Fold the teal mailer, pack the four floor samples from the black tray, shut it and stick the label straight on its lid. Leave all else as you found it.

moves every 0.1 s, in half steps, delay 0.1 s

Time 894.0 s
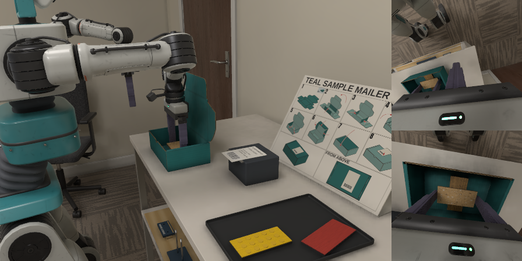C519 R479610518500600500464500593119e488519447 L434579559504600494482507598000e366499597

R500502500
hold
hold
R500500500500500500510
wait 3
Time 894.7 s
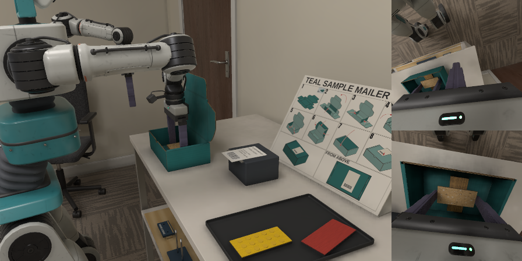C519 R479611518500600500464500593119e488520447 L434579559504600494482507598000e366499597

hold
hold
R500486500
R500462500
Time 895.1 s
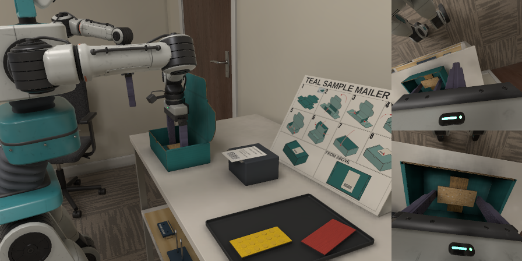C519 R479611518500600500464500593128e488520447 L434579559504600494482507598000e366499597

R500436500e500458496
R500416500
R504414481498500499460
R510432450500500500460
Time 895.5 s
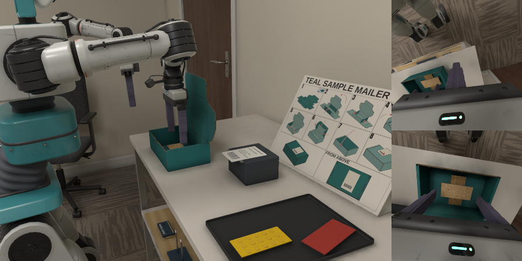C519 R479594517501600500464500593128e488510444 L434579559504600494482507598000e366499597

R517458424500500500460
R521480408
R525494401499500502462e512492400
R531498400e505492401
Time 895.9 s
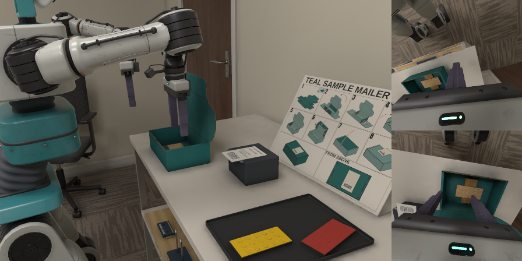C519 R484588498501600501464499593073e492506424 L434579559504600494482507598000e366499597

R531498403e498496404
R534500402498500499500e492502403
R538500404e487508404
R539502405e480510407
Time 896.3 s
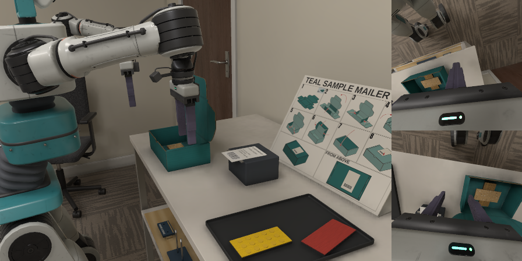C519 R490587479501600502464499593073e491506407 L434579559504600494482507598000e366499597

R541504406e475514411
R541504406e470516413
R541504406e466514420
R544506405e464514430
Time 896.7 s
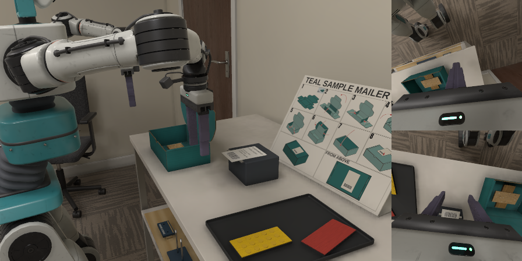C519 R500588456501600502464499593073e484509382 L434579559504600494482507598000e366499597

R546506406e460514433
R545506408
R545506408
R545508408
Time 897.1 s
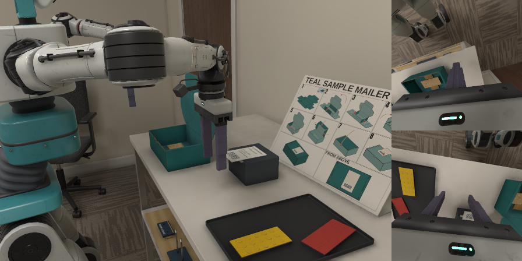C519 R510589436501600501464499593073e475513369 L434579559504600494482507598000e366499597

R545510408
R545510408
R543508407
R541510406
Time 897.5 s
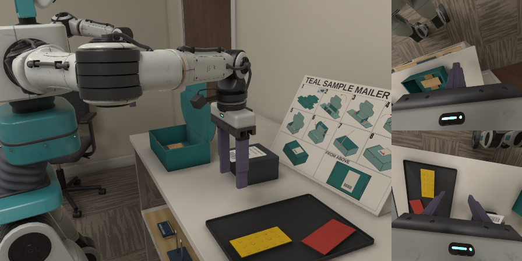C519 R519591418500600501464499593073e469516362 L434579559504600494482507598000e366499597

R538512407497500501500
R536512407
R529522422
R521538445
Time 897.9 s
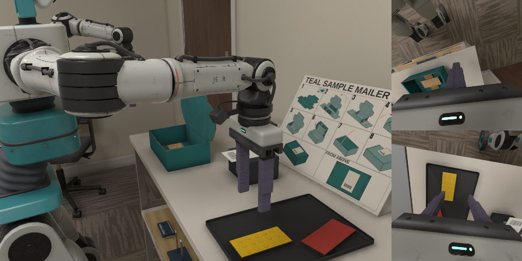C519 R527595396500600501464499593073e463519357 L434579559504600494482507598000e366499597

R513546470
R506544490
R503530499
R500514500
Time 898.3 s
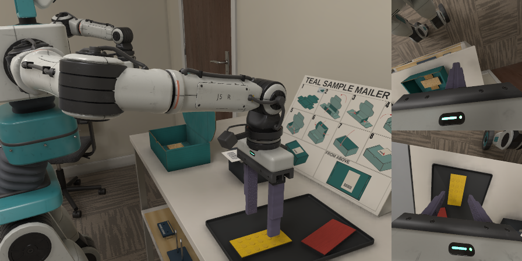C519 R529603392500600500464500593073e464520358 L434579559504600494482507598000e366499597

hold
hold
hold
R498512499
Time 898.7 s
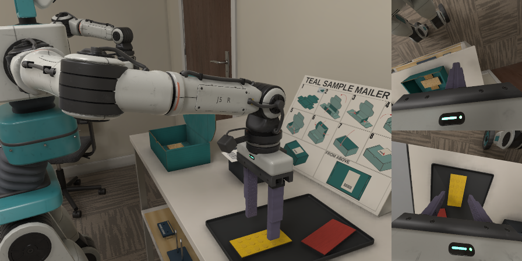C519 R529604392500600500464500593073e464520358 L434579559504600494482507598000e366499597

R496524495
R496530495
R497528498
R500524500
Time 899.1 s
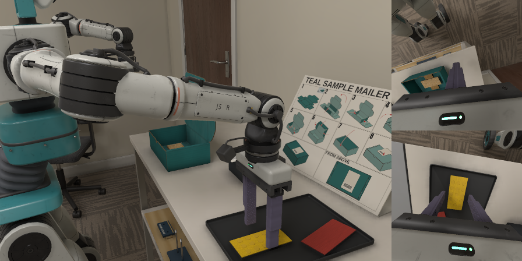C519 R528609391500600500464500593073e464520358 L434579559504600494482507598000e366499597

R500520500e507496504
R500518500e507496504
R500514500e505498503
R500508500
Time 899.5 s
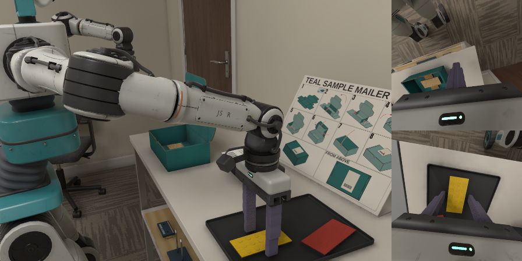C519 R528614391500600500464500593073e465520359 L434579559504600494482507598000e366499597

hold
hold
R500500500500500500460
R500500500500500500460
R500500500500500500460
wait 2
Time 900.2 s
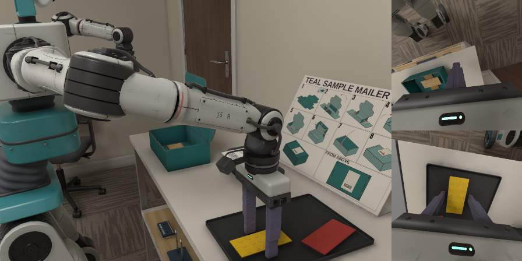C519 R528614391500600500464500593063e465520359 L434579559504600494482507598000e366499597

R500500500500500500460
R500500500500500500490
R500500500500500500490
R500500500500500500490
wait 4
R500474500
R501448503
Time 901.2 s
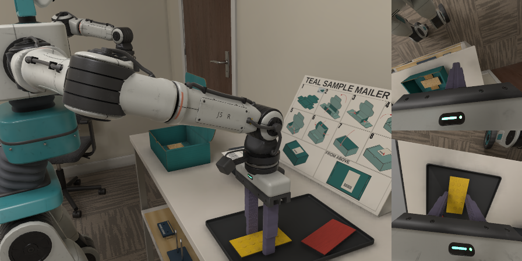C519 R528614391500600500464500593054e465520359 L434579559504600494482507598000e366499597

R497428512
R490420529
R478440557
R469466581499500502500
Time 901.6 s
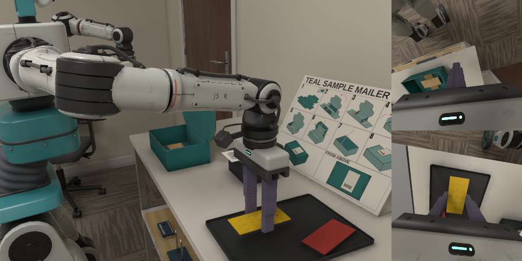C519 R527598396501600500464500593054e463519357 L434579559504600494482507598000e366499597

R463480594
R457486593
R452486590e525484521 Le498500499
R449486588
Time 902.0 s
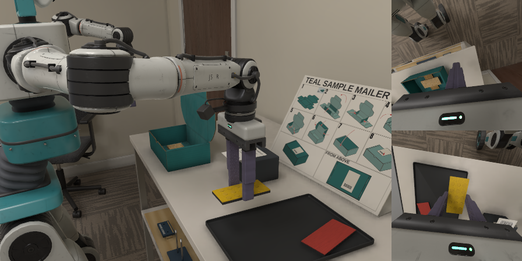C519 R518594415500600499464501593054e468517362 L434579559504600494482507598000e366499597

R449486588
R445490586
R443488585
R443488585
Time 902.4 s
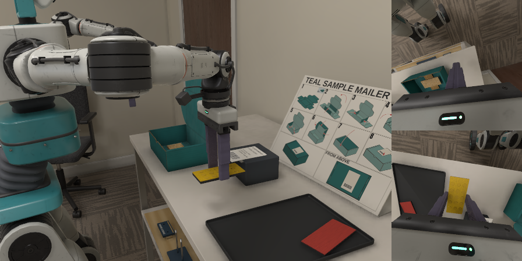C519 R508592432500600499464501593054e473514367 L434579559504600494482507598000e366499597

R442490587e538476554
R442492587501500503500
R447490587
R449492588
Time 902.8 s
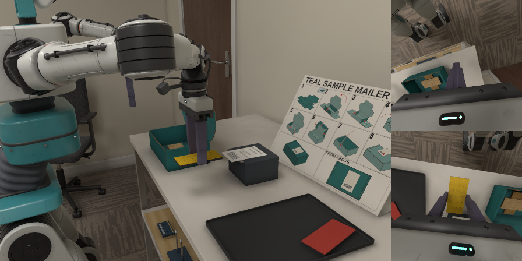C519 R495589451500600499464501593054e481510379 L434579559504600494482507598000e366499597

R452492590
R455492592
R461494595e524482597
R467496596e518486601
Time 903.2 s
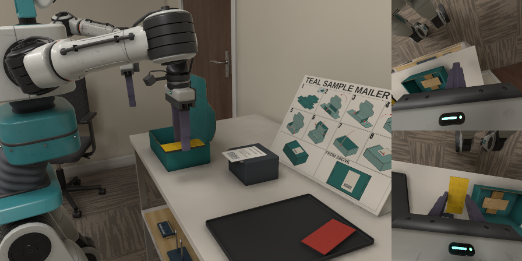C519 R484588473499600499464501593054e490506403 L434579559504600494482506598000e366499597

R475496599e510490601
R481498600
R489498602
R498500603
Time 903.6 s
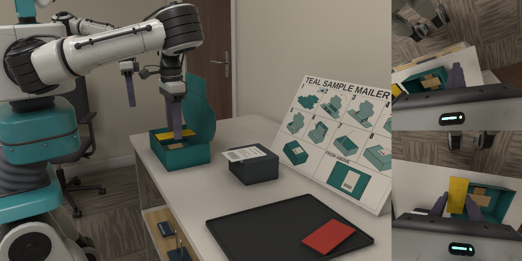C519 R478587495499600499464501593054e492505426 L434579559504600494482506598000e366499597

R504502600
R508508590504500498500
R505524563e486512556
R504536533
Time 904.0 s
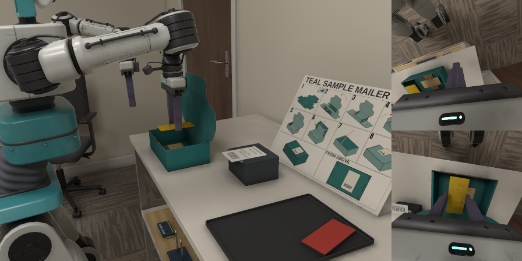C519 R479588514499600499464501593054e489507441 L434579559504600494482506598000e366499597

R505526512
hold
R501500498
hold
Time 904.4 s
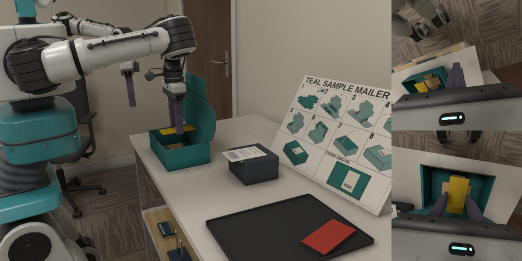C519 R479593518500600500464500593054e488510445 L434579559504600494482507598000e366499597

R501504498
R500522500
R500544500
R500554500
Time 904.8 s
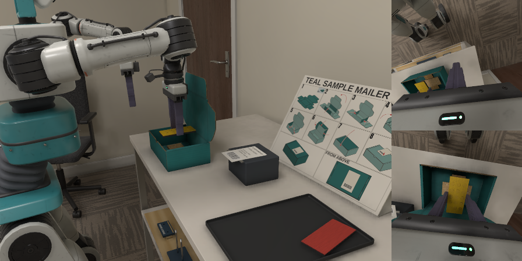C519 R479596518500600500464500593054e488512446 L434579559504600494482507598000e366499597

R500554500
R500542500
R500528500
R500522500
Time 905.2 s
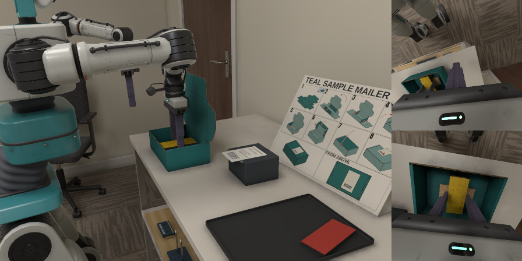C519 R479607518500600500464500593054e488518447 L434579559504600494482507598000e366499597

R500518500
R500510500
hold
R500500500
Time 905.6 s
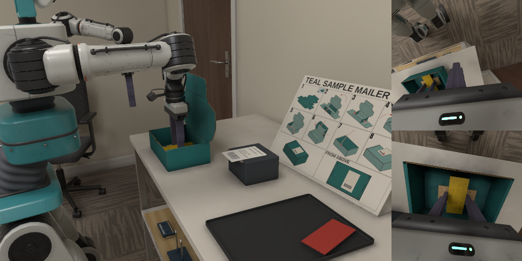C519 R479610518500600500464500593054e488519447 L434579559504600494482507598000e366499597

hold
R500500500500500500510
hold
hold
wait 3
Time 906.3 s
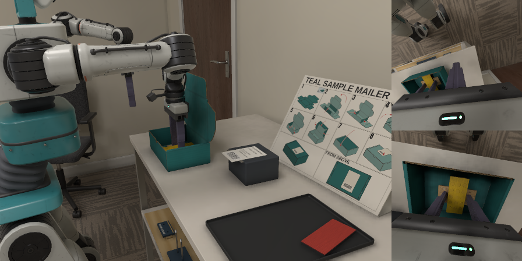C519 R479610518500600500464500593064e488519447 L434579559504600494482507598000e366499597

R500496500
R500474500e499476502
R500448500e500464496
R501422498e502460489
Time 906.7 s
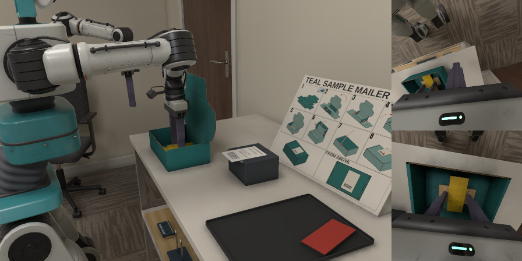C519 R479606518500600500464500593064e488517447 L434579559504600494482507598000e366499597

R502410489500498500504e503454479
R513426459501496498500e510456450
R522452427500496496500
R532474410503494495500
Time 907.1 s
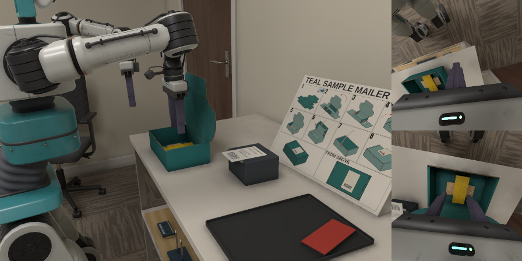C519 R482589510502600501462500593067e490506436 L434579559504600494482507598000e366499597

R538486404503494495500
R545492403501494494500e505492396
R549496408501494494500e498496397
R552498410501494494500e491502400
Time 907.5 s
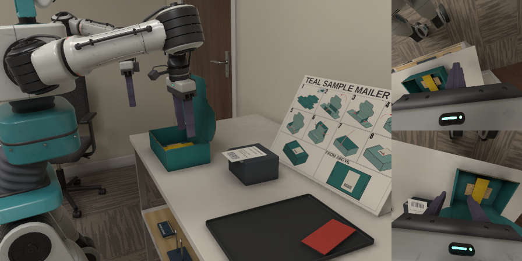C519 R490586492506600504458499591068e492505418 L434579559504600494482507598000e366499597

R555498410501494494500e485506403
R559498412500494496500e480510407
R563500416500494496500e476512414
R565502417501496494500e472514421
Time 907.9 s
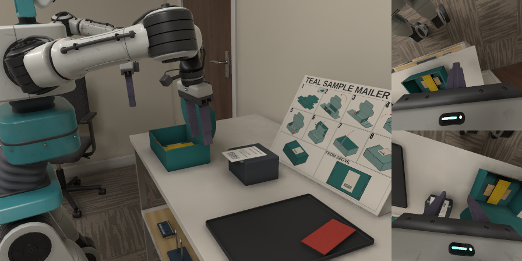C519 R502586472510599507454498589068e489506396 L434578559504600494482507598000e366499597

R566502418501496494500e470514429
R566504418502494497500e468514435
R568504419502494497500
R570506420500496496500
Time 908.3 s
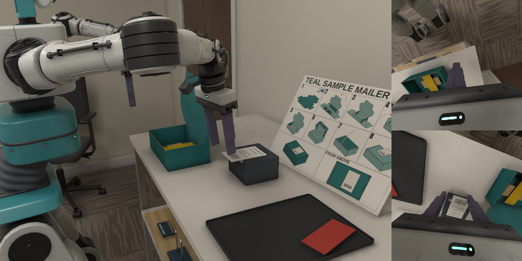C519 R517586454513599510450498587068e482509380 L434578559504600494482507598000e366499597

R570506423501496494500
R570506423501496494500
R570506423500496496500
R570508423500496496500
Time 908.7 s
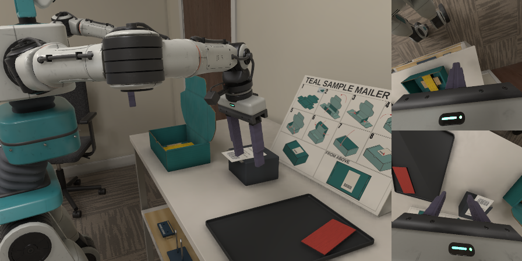C519 R534588435516598512447498585068e476514370 L434579559504600494482507598000e366499597

R572510424500494496500
R570510423500494496500e494502494
R570508423501496494500e500498500
R570510423501496494500
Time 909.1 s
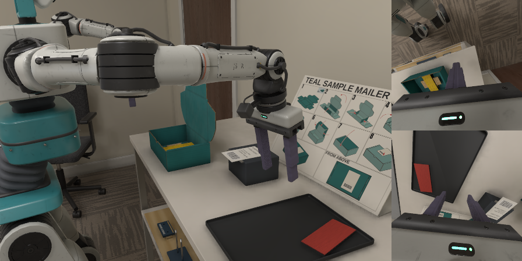C519 R550590418518597514443499582068e475515368 L434579559504600494482507598000e366499597

R569512422500496496500
R568514424500496496500
R562518425500496496500
R547532444499496497500
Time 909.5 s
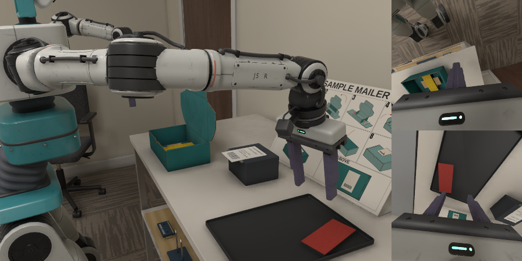C519 R563593403520597515441499581068e477516371 L434579559504600494482507598000e366499597

R530544464499498497500
R516546484
R506540494
R502524501
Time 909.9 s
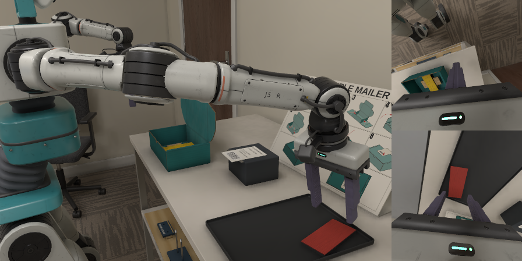C519 R568602396520597516440500580068e481521378 L434579559504600494482507598000e366499597

hold
hold
hold
R501512498
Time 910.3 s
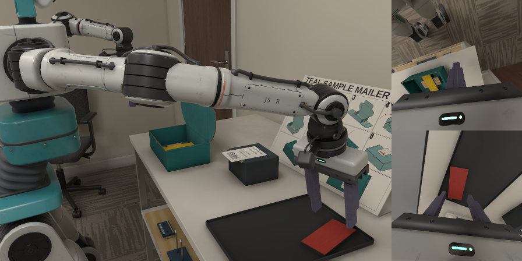C519 R568603396521597515440500580068e481522378 L434579559504600494482507598000e366499597

R501524498
R502530501
R502530501
R500526500e504502509
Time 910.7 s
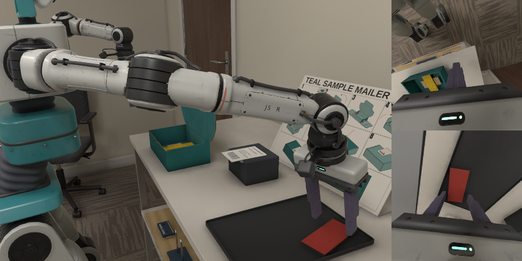C519 R569608396521597515440500580068e482524379 L434579559504600494482507598000e366499597

R500518500e505500507
R500514500
R498516499
R500510500
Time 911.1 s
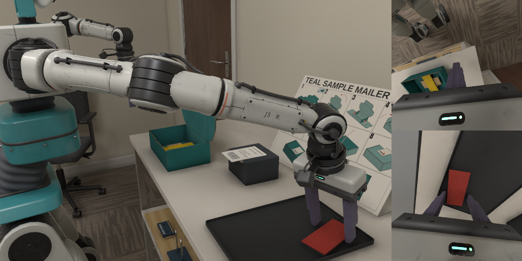C519 R568613396521597515440500580068e483525381 L434579559504600494482507598000e366499597

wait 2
R500500500500500500460
R500500500500500500460
R500500500500500500460
hold
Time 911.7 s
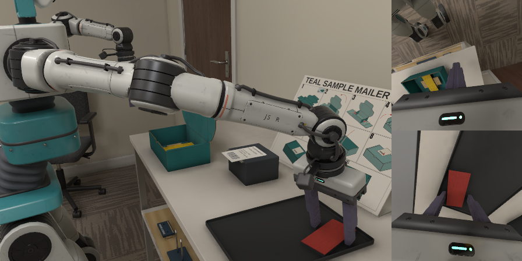C519 R568614396521597515440500580067e483525381 L434579559504600494482507598000e366499597

R500500500500500500460
R500500500500500500490
R500500500500500500490
R500500500500500500490
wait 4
R500476500
R499448502
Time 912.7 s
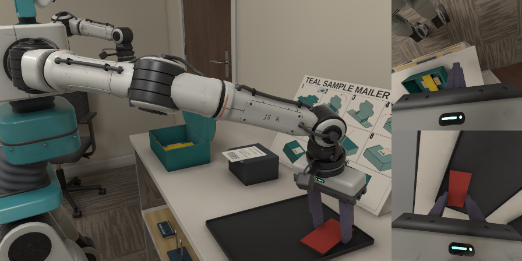C519 R568613396521597515440500580054e483525380 L434579559504600494482507598000e366499597

R492426509
R482420522502502501500
R465438544502504501500
R448462565500504500500
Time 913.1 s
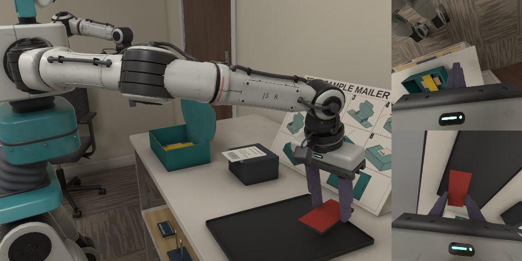C519 R566598400521596516441500581054e478518373 L434579559504600494482507598000e366499597

R436478574500504500500
R432484573502506501500e477486475
R430486572e483490481
R426486570502504504500
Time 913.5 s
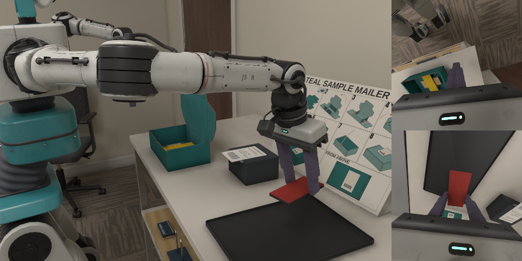C519 R552593415523596514444501583054e473516367 L434579559503600494482507598000e366499597

R424488567501506503500
R425488565501506503500
R424488567502504501500
R422490566502504501500
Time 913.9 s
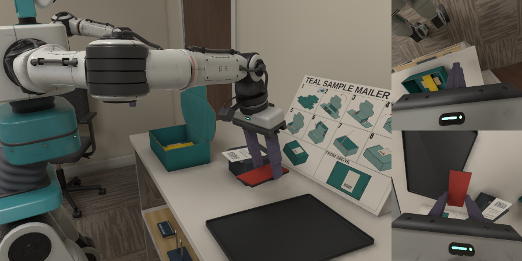C519 R536590430523596514448500585054e471516365 L434579559504600494482507598000e366499597

R423492564502504501500
R423492564501504503500e515488518
R424492567501504503500e522482527
R426492568499504502500
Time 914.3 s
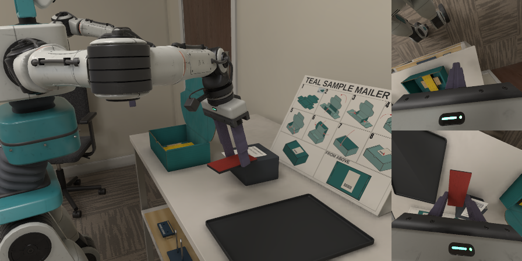C519 R521588442523596514450500587054e473515366 L434578559504600494482507598000e366499597

R426494568500504500500
R426496570502506501500
R430496572501506503500
R432496576501504503500e541474577
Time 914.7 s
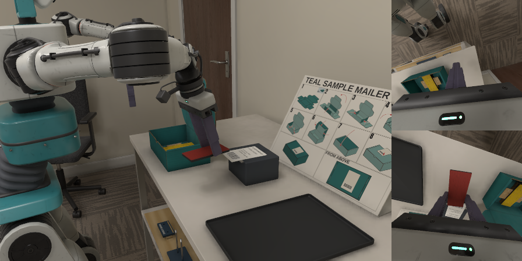C519 R503587459524596512454500589054e482510379 L434579559504600494482507598000e366499597

R436498578502504501500
R441498581502504501500
R448498585500504500500
R455500589500506500500
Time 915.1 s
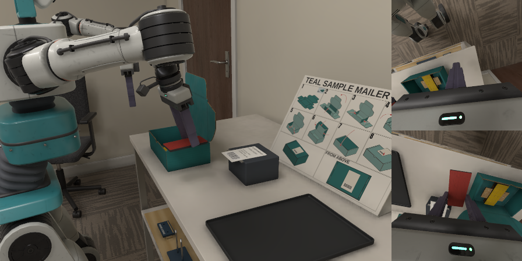C519 R489586477524596511457500590054e490506401 L434579559504600494482506598000e366499597

R466500594502506501500e514488610
R476500597502504501500e506490605
R488502600502504501500e499498601
R497504600502504501500
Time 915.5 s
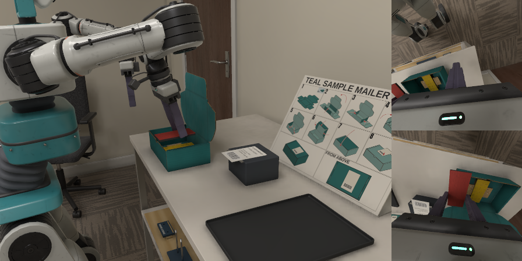C519 R483586495524597510461500592054e492504419 L434579559504600494482506598000e366499597

R503506597500504500500
R507510587
R507526560503502499500
R505536531
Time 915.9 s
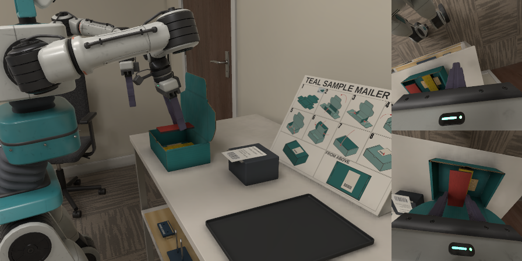C519 R483588516524597508463501593054e489507440 L434579559504600494482506598000e366499597

R504526509
hold
hold
R500500500
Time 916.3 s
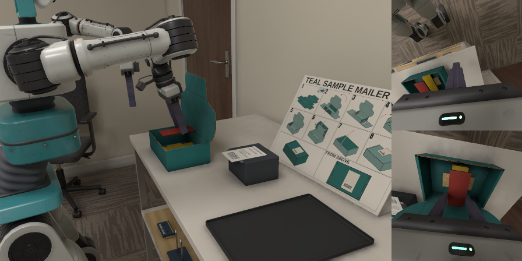C519 R483593520524597510464500593054e489510443 L434579559504600494482507598000e366499597

R502504501
R502522501
R502540501e498518511
R502548501e498520511
